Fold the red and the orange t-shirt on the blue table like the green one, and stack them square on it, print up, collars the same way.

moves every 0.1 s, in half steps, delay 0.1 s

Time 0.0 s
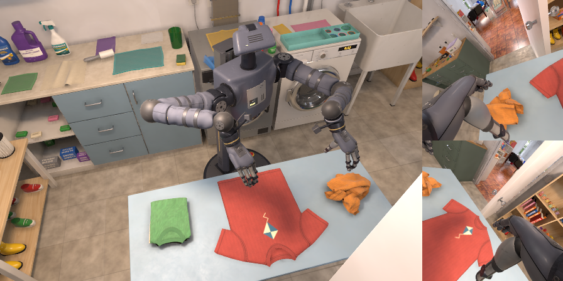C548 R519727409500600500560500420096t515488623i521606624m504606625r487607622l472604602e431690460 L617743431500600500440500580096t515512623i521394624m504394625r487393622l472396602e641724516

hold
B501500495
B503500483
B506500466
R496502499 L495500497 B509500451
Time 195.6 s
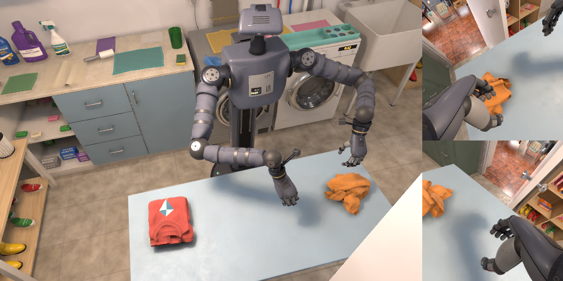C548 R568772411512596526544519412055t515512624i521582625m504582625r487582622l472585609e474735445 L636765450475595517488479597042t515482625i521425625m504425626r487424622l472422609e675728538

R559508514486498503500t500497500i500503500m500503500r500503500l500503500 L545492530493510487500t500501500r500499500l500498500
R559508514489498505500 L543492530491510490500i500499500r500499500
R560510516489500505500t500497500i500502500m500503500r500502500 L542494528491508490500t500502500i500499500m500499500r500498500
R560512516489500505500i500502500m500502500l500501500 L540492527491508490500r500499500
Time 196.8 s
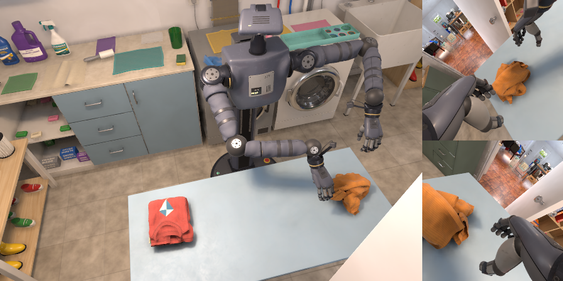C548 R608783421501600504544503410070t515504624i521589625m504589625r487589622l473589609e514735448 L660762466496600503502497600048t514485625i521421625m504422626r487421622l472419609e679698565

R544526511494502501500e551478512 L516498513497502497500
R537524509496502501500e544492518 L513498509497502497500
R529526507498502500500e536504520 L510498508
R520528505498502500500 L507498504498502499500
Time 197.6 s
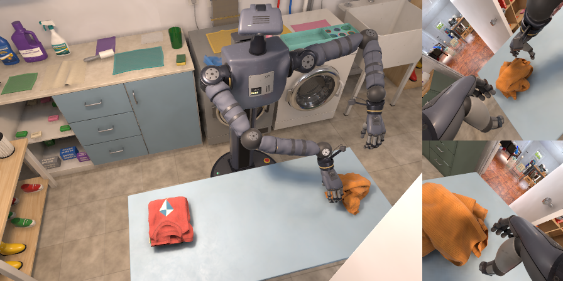C548 R621796424500600500540500408071t515504624i521590625m504590625r487590622l472592608e531734456 L664761469500600500504500600049t515485625i521421625m504421626r487420622l472419609e677690569

R507528504500502500500
R505524503
R502520501500502500500
R502516501
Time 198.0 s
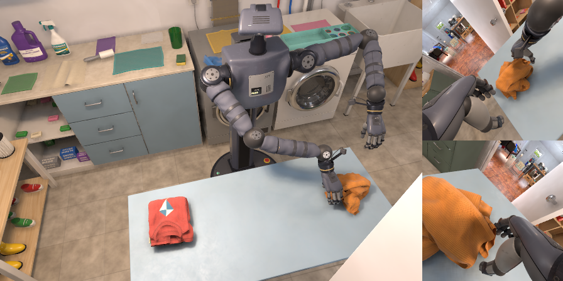C548 R622800424499600500539500408071t515504624i521590625m504590625r487590622l472592608e533736459 L664761469500600500504500600049t515485625i521421625m504421626r487420622l472419609e677690569

R502514501
R502512500
R502510500
R500508500
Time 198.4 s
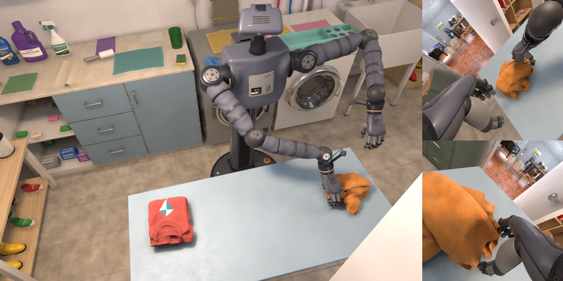C548 R623803425500600500539501408071t515504624i521590625m504590625r487590622l472592608e535737461 L664761469500600500504500600049t515485625i521421625m504421626r487420622l472419609e677690569

R500506500
hold
hold
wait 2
Rt500502500i500498500m500498500r500498500l500498501
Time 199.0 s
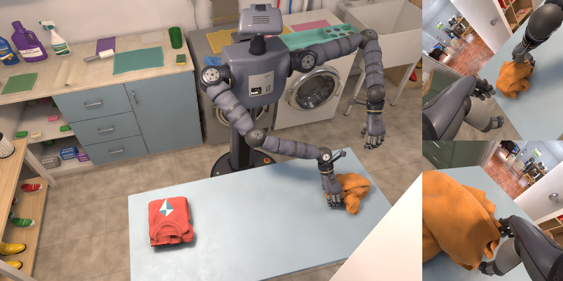C548 R623804425500600500539500408069t515505624i521589625m504589625r487589622l472591609e535737461 L664761469500600500504500600049t515485625i521421625m504421626r487420622l472419609e677690569

hold
Rt500503500i500499500m500499500r500494500l500494501
Rt500508500i500497500m500498500r500494500l500494500
Rt500514500i500493500m500496500l500496500
Rt501516499i500491500m500494500r500497500l500498500
Rt501514499i500491500m500493500r500496500l500497500
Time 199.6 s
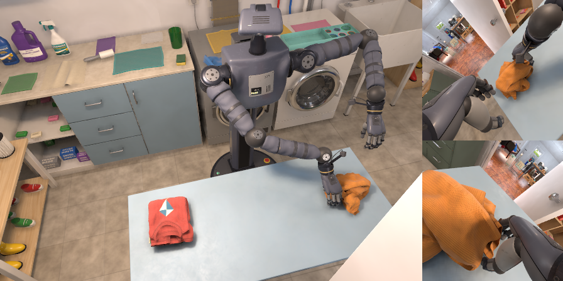C548 R623804424500600500539500408055t515515624i521584625m504587625r487583622l472585609e535737461 L664761469500600500504500600049t515485625i521421625m504421626r487420622l472419609e677690569

Rt500503500i500495500r500494500l500494500
Ri500496500m500495500r500493500l500493500
R498502500m500496500r500494500l500494500
Rl500497500
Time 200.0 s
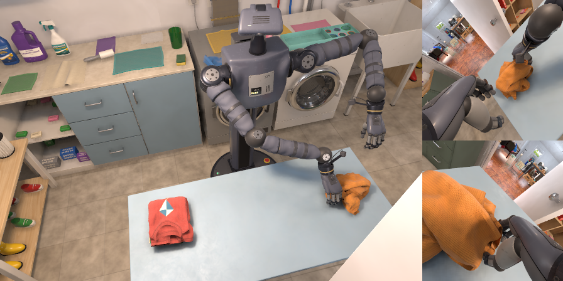C548 R623804425500600500539500408042t515522624i521578625m504580625r487576622l472578609e535737461 L664761469500600500504500600049t515485625i521421625m504421626r487420622l472419609e677690569

R498502500500500500500t500497500r500500499l500501500
Ri500497500m500497500
Rt500502500i500498500m500499500r500499500l500499500
Rt500508499i500496499m500499500
Rt501512498i500494499m500499499
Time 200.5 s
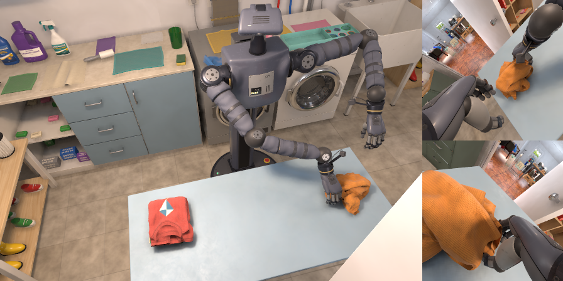C548 R623804425500600500539500408041t515521624i521578625m504576625r487574621l472576609e535737461 L664761469500600500504500600049t515485625i521421625m504421626r487420622l472419609e677690569

Rt501512498i500493499m500497500r500498500l500498500
Rt501513497i500492499m500495499r500498500l500498500
Rt501512497i499491499m500495500r500497500l500497500
Rt500511497i499492499m500495499r500496500l500496500
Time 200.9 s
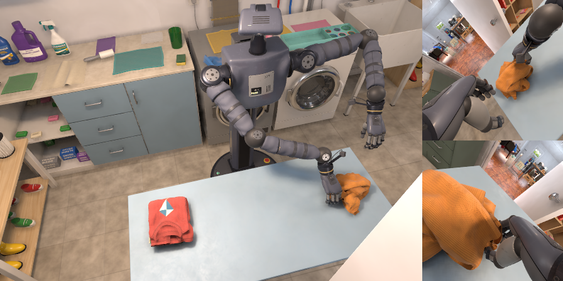C548 R623805425500600500539500408019t516536621i521569624m504572624r487572622l472574609e535737461 L664761469500600500504500600049t515485625i521421625m504421626r487420622l472419609e677690569

Rt500508498i500493499m500495500r500496500l500496500
R500500500t500505499i500495499m500495499r500496500l500496500
Rt500505499i500495499m500495500r500496500l500496500
Rr500496500l500496500
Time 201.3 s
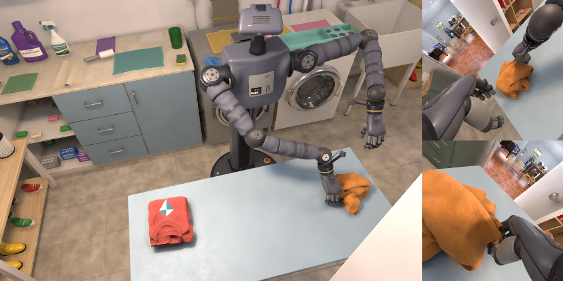C548 R623805425500600500539500408003t517545619i521561623m504566623r487566622l472568609e535737461 L664761469500600500504500600049t515485625i521421625m504421626r487420622l472419609e677690569

Rt500506498i500494499m500496500r500497500l500497500
Rt501508497i500493498m500496499r500497500l500497500
Rt501511496i500491498m501496499r500497500l500497500
Rt501513494i500489497m501496499
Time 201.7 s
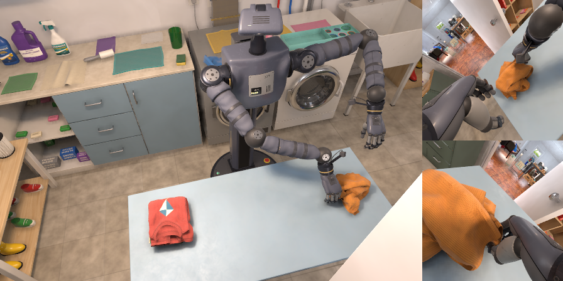C548 R623805425500600500539500408000t517546619i521561624m504562623r487563622l472565609e535737461 L664761469500600500504500600049t515485625i521421625m504421626r487420622l472419609e677690569

Rt501514493m500496499r500498500l500498500
Rt501515493i499487496m500495499r500498500l500498500
Rr500498500
R498502500t502516492i499486495m500495498r500498500l500498500
Rt502517492i499485495m500495498r500498500l500498500
hold
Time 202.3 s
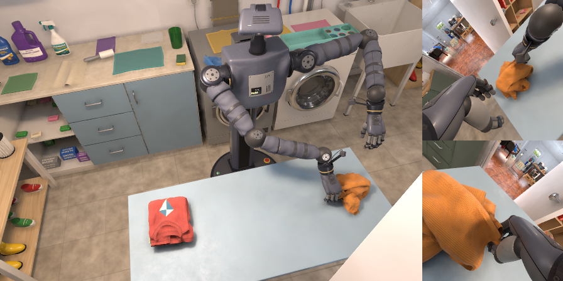C548 R623804425500600500539500408000t517547620i521561625m504560624r487559622l472561609e535737461 L664761469500600500504500600049t515485625i521421625m504421626r487420622l472419609e677690569

hold
Rt502517491m501494498r500499500l501499500
Ri500484494
Rt502518491l500499500
Rm500494498
Rr500499500
Rl500499500
Ri499483494
R493498498
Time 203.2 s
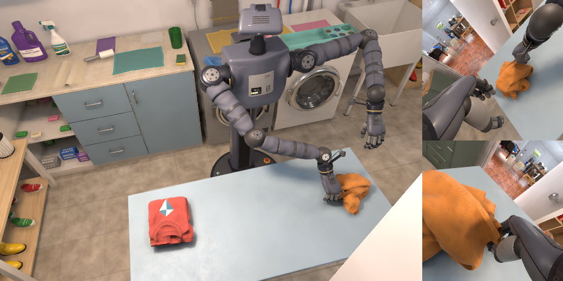C548 R623804425500600500539500408000t517547620i521561625m504559624r488556622l472558609e535737461 L664761469500600500504500600049t515485625i521421625m504421626r487420622l472419609e677690569

R489494497
R484488494500498500500t502519491
R483484496m500494498r500499500
R480484495500498500500
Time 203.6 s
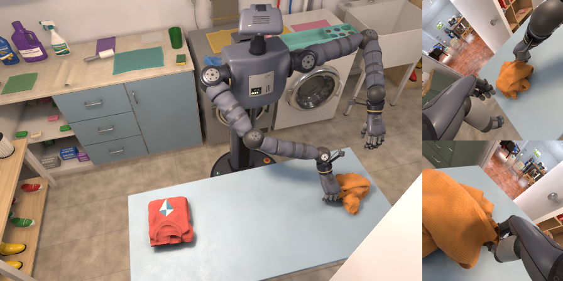C548 R621803424500600500539500408000t517547621i522561625m504559624r488556622l472558609e532737459 L664761469500600500504500600049t515485625i521421625m504421626r487420622l472419609e677690569

R478482495500496500500t501519490i498482493m500493497l500499500
R478480493r500499500
R476480494502498500500
R473478492500496500500t502519490
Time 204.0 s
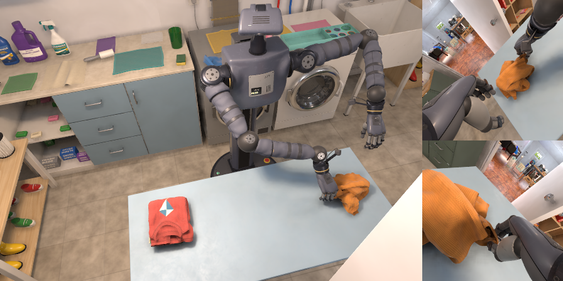C548 R616799423500600500541500409000t516548621i520562625m503558624r488555622l472557609e526737455 L664761469500600500504500600049t515485625i521421625m504421626r487420622l472419609e677690569

R469476491
R463472493500496500500
R459470492498496499500
R456468489495494497500
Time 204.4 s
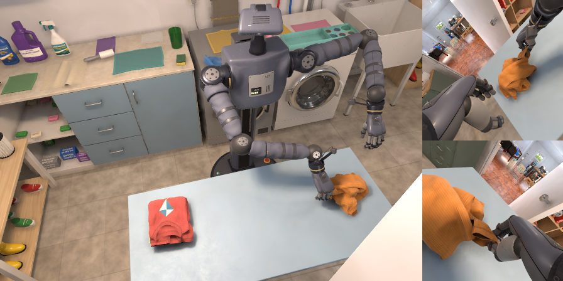C548 R608793421500600499544499410000t516548621i520562625m503558624r488554622l472557609e515735449 L664761469500600500504500600049t515485625i521421625m504421626r487420622l472419609e677690569

R454466489
R454464489498496499500
R456462489495494497500
R456460489495494497500e446478481
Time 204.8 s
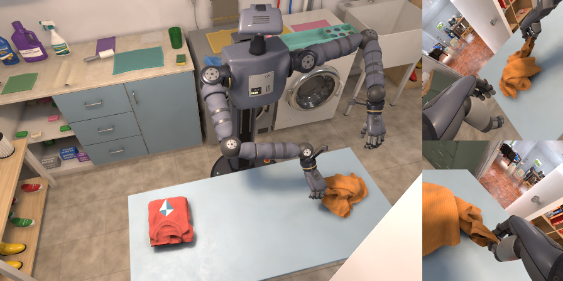C548 R600787419502600497546496412000t516548621i520562625m503558624r488554622l472557609e506734445 L664761469500600500504500600049t515485625i521421625m504421626r487420622l472419609e677690569

R458460490495494497500
R463460491495496497500
R467458492495496497500
R471454493495496497500
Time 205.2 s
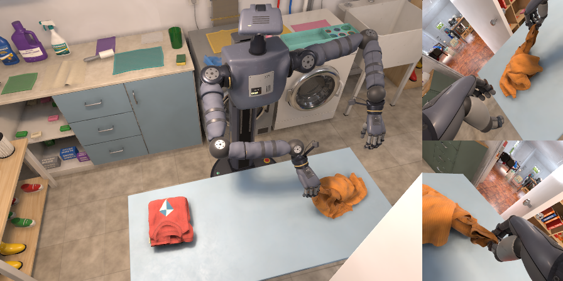C548 R591778416505600492550491414000t516548621i520562625m503558624r488554622l472557609e495730442 L664761469500600500504500600049t515485625i521421625m504421626r487420622l472419609e677690569

R476454494495496497500
R478452493493496498500
R478448493493496496500e469470491
R478444495493496496500
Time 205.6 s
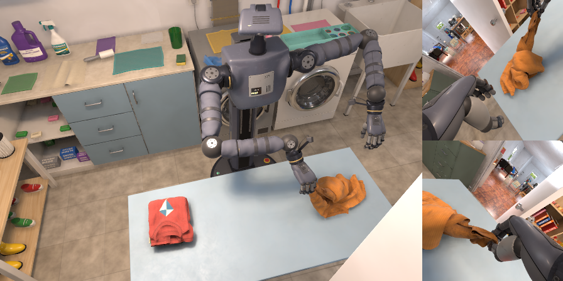C548 R586768415507599488552486416000t516548621i520562625m503558624r488554622l472557609e488726440 L664761469500600500504500600049t515485625i521421625m504421626r487420622l472419609e677690569

R478444495493496496500
R480442495493496496500
R482440494493496496500
R482438494492496494500
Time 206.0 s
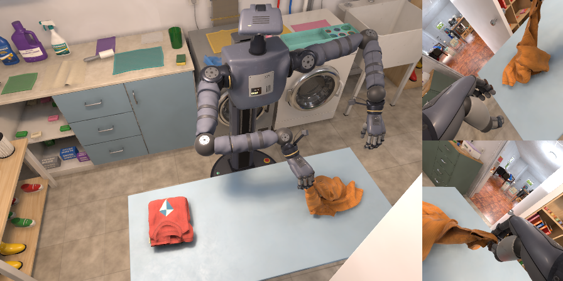C548 R581754413512598482554479419000t516548621i520562625m503558624r488554622l472557609e480719439 L664761469500600500504500600049t515485625i521421625m504421626r487420622l472419609e677690569

R482440494492496494500
R484438496492496494500e475470498
R484438496492498494500
R486438495492498494500
